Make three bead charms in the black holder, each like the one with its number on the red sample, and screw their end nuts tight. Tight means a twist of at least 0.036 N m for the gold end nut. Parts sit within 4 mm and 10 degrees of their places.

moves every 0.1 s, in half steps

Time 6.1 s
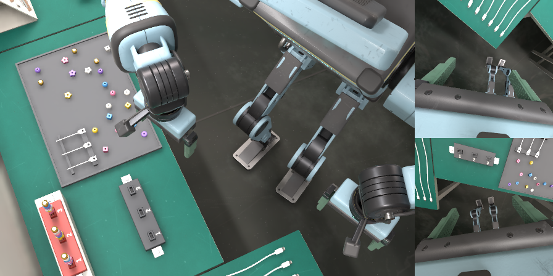C568 R489761357500600500423500564110e466720429 L579767313501600500422500563110e654705327

E376492
E375492
E390493
E419495
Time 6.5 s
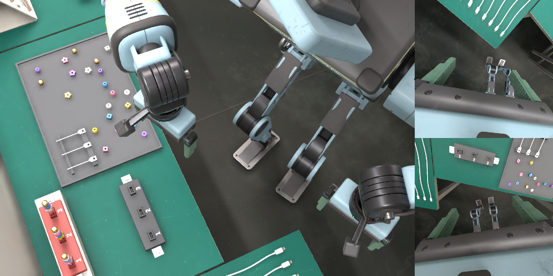C568 R489761357500600500423500564110e466720429 L579767313501600500422500563110e654705327

hold
hold
hold
hold
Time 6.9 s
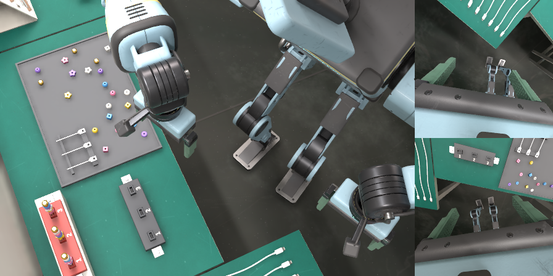C568 R489761357500600500423500564110e466720429 L579767313501600500422500563110e654705327

hold
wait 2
R485514502500502498460
R466530506503506497460
R447548507505510495460
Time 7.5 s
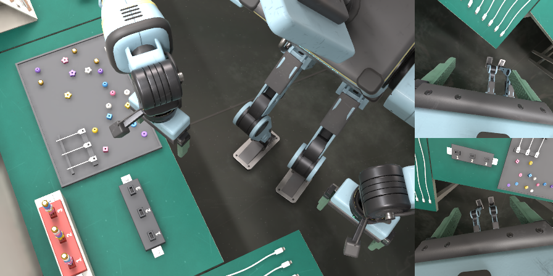C568 R485764358501600501424500565093e464722430 L579767313501600500422500563110e654705327

R434560510506512491460
R427568511507516489460
R425568512509520488460
R425568512511520488500
